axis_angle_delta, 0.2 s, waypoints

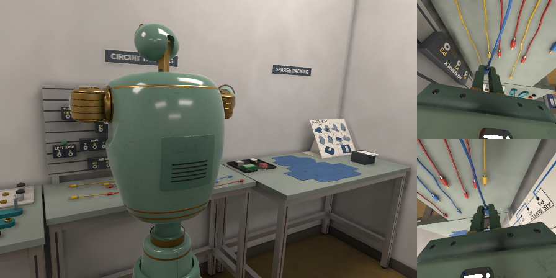R 468 -336 124, 10 -49 -86, 99 15 2, 12. L 463 45 124, 23 46 -86, -94 32 -9, 12. Base. Camera -887 381 523, 84 -51 -20, -51 -86 5

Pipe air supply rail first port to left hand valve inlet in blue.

right position: 0.6 5.7 -0.4; rotation: 0.10 -0.08 0.99 9.9; gripper: 0.0
left position: 0.4 2.4 0.1; rotation: 0.07 0.07 -0.99 8.8; gripper: 0.0
base: 0.0 0.0 0.0
